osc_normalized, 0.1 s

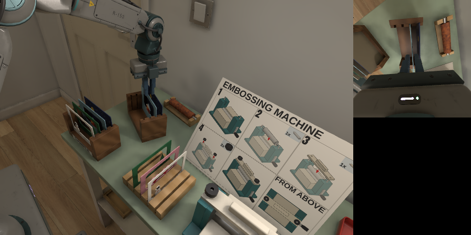R 603 156 164, 0 0 -100, 96 -26 0, 12. Camera 226 -351 608, 54 51 -66, 74 -67 8

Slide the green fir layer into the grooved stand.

[-0.064, -0.090, 0.014, -0.001, -0.004, 0.186, 0.70]
